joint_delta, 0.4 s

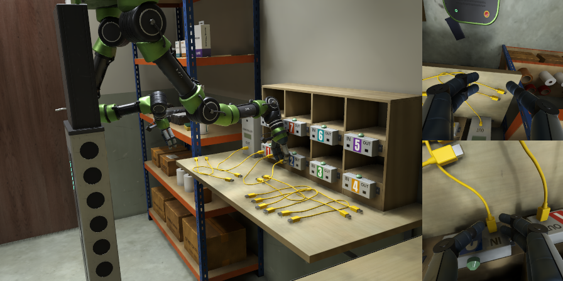R joints -12 30 61 -33 -91 -70, 670 -143 929, 20 13 -97, 6 99 14, 24, tips 0 -22 145, 12 19 146, -12 19 146. L joints -28 -35 135 -43 -104 -66, 284 218 977, 27 0 -96, 0 100 0, 46, tips 0 32 145, 12 -32 146, -12 -31 146. Torso joints 755. Base. Camera -249 -1444 1402, 40 89 -23, 91 -42 -5

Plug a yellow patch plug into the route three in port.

R483416677503505304523t500490501i500512500m500513501 L499499501500500501501t500501500m500500500 B500500500
